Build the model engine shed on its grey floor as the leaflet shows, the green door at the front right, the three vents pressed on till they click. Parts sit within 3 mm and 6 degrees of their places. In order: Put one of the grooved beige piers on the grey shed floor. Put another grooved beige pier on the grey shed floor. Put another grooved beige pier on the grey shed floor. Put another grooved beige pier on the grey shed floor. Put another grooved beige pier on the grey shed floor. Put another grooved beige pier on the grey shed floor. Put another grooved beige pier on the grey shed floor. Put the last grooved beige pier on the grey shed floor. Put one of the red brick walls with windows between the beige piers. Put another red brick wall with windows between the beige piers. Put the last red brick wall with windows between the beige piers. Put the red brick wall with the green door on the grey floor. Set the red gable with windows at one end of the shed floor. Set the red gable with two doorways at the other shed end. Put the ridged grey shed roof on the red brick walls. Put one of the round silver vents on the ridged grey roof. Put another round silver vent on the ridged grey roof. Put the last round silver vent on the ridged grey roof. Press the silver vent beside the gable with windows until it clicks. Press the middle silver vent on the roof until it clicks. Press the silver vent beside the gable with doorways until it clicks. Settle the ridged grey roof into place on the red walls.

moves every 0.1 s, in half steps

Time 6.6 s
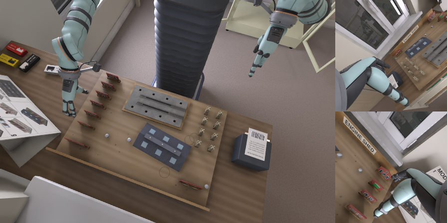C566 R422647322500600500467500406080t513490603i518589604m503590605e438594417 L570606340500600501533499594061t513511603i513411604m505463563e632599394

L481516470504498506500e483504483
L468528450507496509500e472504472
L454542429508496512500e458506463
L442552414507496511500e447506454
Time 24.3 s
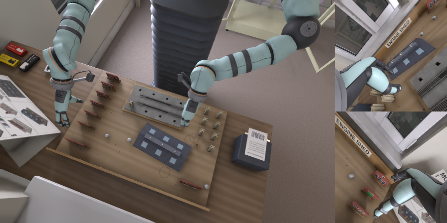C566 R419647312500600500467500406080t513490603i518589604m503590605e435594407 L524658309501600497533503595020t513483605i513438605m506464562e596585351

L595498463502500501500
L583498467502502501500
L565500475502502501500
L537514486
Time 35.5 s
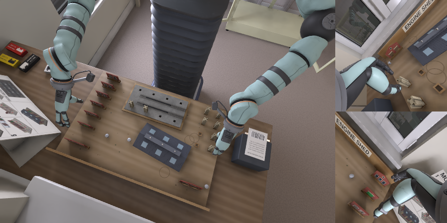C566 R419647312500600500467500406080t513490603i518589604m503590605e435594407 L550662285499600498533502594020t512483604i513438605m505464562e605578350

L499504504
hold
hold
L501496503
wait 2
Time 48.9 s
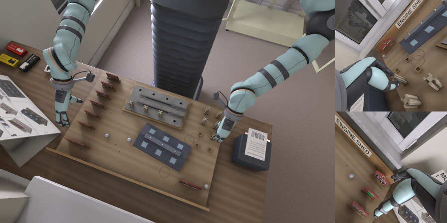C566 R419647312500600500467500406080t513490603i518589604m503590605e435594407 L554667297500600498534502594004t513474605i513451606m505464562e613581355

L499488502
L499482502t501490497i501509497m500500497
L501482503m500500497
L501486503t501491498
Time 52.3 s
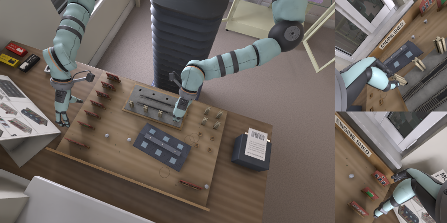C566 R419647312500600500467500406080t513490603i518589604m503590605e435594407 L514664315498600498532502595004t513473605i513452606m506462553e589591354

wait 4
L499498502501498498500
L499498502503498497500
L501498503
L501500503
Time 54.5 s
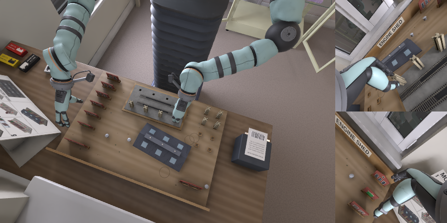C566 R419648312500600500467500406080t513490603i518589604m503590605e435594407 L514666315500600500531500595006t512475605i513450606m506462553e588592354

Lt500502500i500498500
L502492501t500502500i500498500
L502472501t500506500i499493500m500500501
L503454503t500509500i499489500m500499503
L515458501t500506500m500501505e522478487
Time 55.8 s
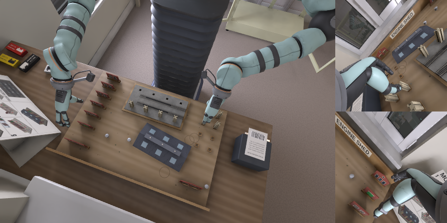C566 R419647312500600500467500406080t513490603i518589604m503590605e435594407 L544658314499600499533502594020t512483605i512438606m506463562e616581356

L513526500
L501518503
hold
hold
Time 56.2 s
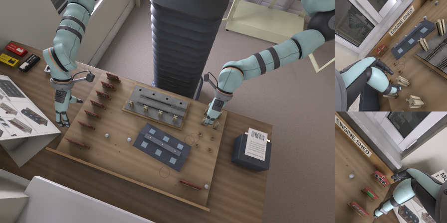C566 R419647312500600500467500406080t513490603i518589604m503590605e435594407 L545663314499600499533501594020t512483605i512438606m506463562e616583357

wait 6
L499496502
hold
hold
hold
hold
hold
L500508500498500499500t500494500i500507500
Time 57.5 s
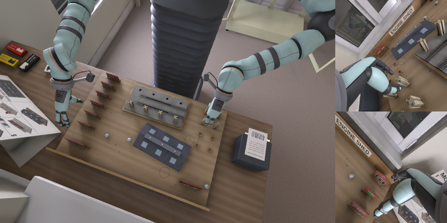C566 R419647312500600500467500406080t513490603i518589604m503590605e435594407 L545663314499600499533502594020t512483605i512438606m506463562e616583357

L500520500
L501520503t500494500i500507500
L501516503t501495500i501507500
Lt500495500i501507500
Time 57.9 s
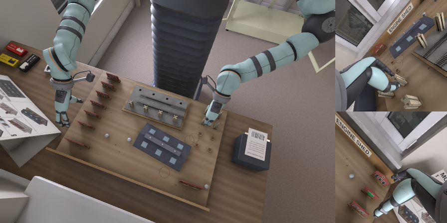C566 R419647312500600500467500406080t513490603i518589604m503590605e435594407 L545667314499600498533502594008t513476605i513447606m506463562e614586358

L499500502t500496500i501507500
Lt500495500i501507500
Lt500498499i500504499
Lt501494498i501507497m500500499
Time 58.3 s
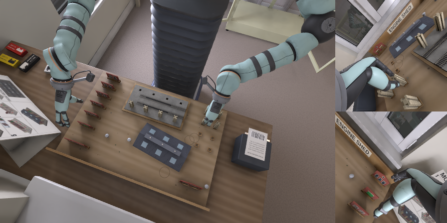C566 R419647312500600500467500406080t513490603i518589604m503590605e435594407 L545667314499600498533502594005t512474605i513451606m506463562e614586358

L501496503t501491497i501509496m500500497
L501492503t501490497
L499488502t501490497m500500497
L499484502m500500497
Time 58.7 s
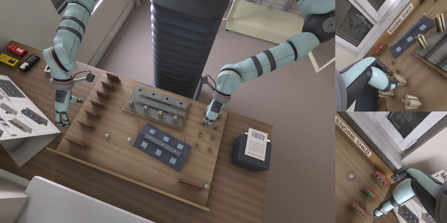C566 R419647312500600500467500406080t513490603i518589604m503590605e435594407 L545666314499600498533502594004t513473604i513451606m506463559e615586358

L501482503t501491498i502509497
hold
L499494502m500500497
hold
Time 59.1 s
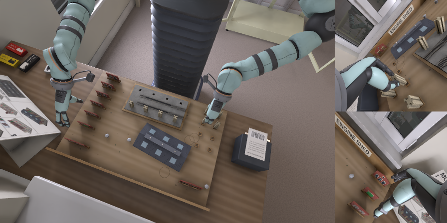C566 R419647312500600500467500406080t513490603i518589604m503590605e435594407 L545664314499600498533502594004t513473605i514451606m506463556e615585358

hold
Lm500500498
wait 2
L491478507e497488490
L477462515
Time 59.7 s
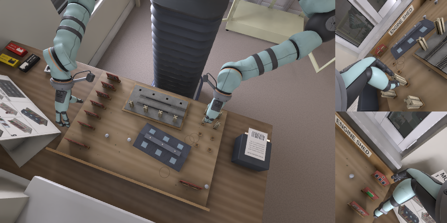C566 R419647312500600500467500406080t513490603i518589604m503590605e435594407 L544663314499600498533502594004t513473605i514451606m506463553e615584357

L453470528500498500500
L429484542
L415494550500498500500e437536496
L410496552e428536499
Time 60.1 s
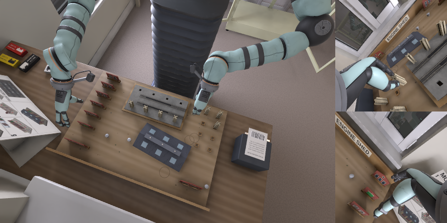C566 R419647312500600500467500406080t513490603i518589604m503590605e435594407 L530659322499600498532502595004t513473605i514451606m506463553e607588356

L408496553500498500500e424538504
L410498554e420538509
L412498553500498500500e418534514
L410496552500498500500e415530517
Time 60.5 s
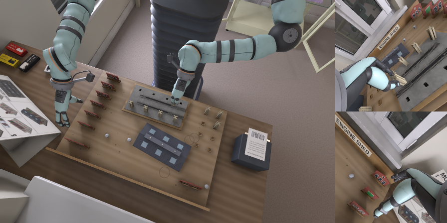C566 R419648312500600500467500406080t513490603i518589604m503590605e435594407 L510659334500600498531502595004t513473605i514451606m506463553e590596358

L410496552500498500500e413526521
L412496553500498500500e412522525
L412496553e410514529
L413498551499498502500e411508533
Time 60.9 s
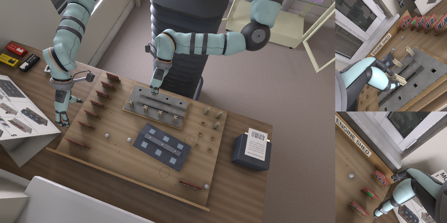C566 R418648312500600500467500406080t513490603i518589604m503590605e435594407 L490659345500600498529501596004t513473605i514451606m506463553e570601364

L421496547t502491497m500499499e417504535
L433498541500498500500e429498531
L459510525
L483520511
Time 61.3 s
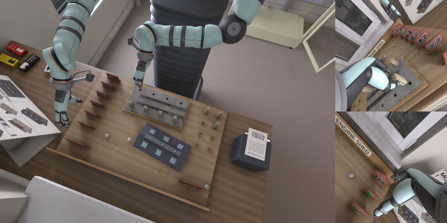C566 R418648313500600500467500406080t513490603i518589604m503590605e435594407 L476660353501600498528501596004t513473604i514451606m506462552e555601371

L499516504
L504510501
hold
hold
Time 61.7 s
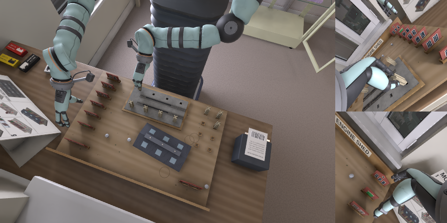C566 R418648312500600500467500406080t513490603i518589604m503590605e435594407 L474664353500600498528501596004t514473604i514451606m506462552e554602372

hold
hold
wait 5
L504496501
hold
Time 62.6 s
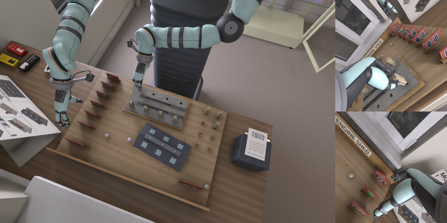C566 R418648312500600500467500406080t513490603i518589604m503590605e435594407 L475664353500600498528502596004t514473604i514451606m506462552e554602372

L504498501
hold
hold
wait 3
L503498503499504502500
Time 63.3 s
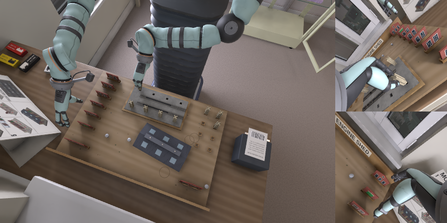C566 R418648312500600500467500406080t513490603i518589604m503590605e435594407 L475664353500600498528502596004t514473604i514451606m506462552e554602372

L503502503497506503500
L504506501
L502506501
L502506501
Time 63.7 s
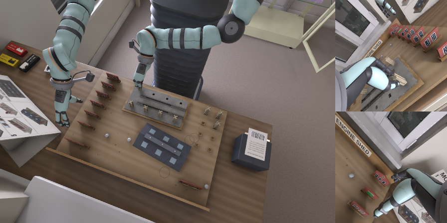C566 R418648312500600500467500406080t513490603i518589604m503590605e435594407 L475665354499600497530503595004t514473604i514451606m506462552e555602372

L502506501
L502504501
hold
hold
hold
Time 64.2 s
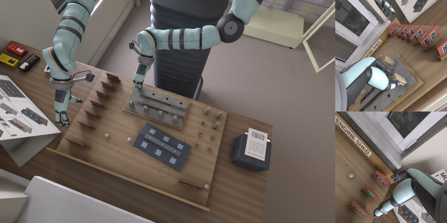C566 R418648312500600500467500406080t513490603i518589604m503590605e435594407 L475667353499600497530503595004t514473604i514451606m506462552e554602372

hold
Lt501496499i500505499
L504496501t500501500i500501500
Li500499500
L502496501t500501500i500498500
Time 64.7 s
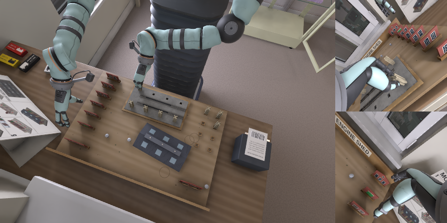C566 R418648312500600500467500406080t513490603i518589604m503590605e435594407 L475666354499600497530503595006t513475604i514450606m506462552e555602372

Lt500502500i500498500
L502492501t500503500i500497500
L502472501t500508500i500491499m500501504
L506452502i499490499m500501505
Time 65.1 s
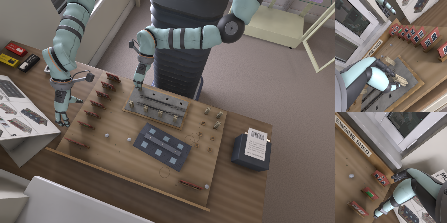C566 R418648312500600500467500406080t513490603i518589604m503590605e435594407 L475664353499600497530503595011t513478604i514446606m506462553e555602371

L518458496e520494482
L534474489500502500500m500500505
L559488479m499500505
L583496471
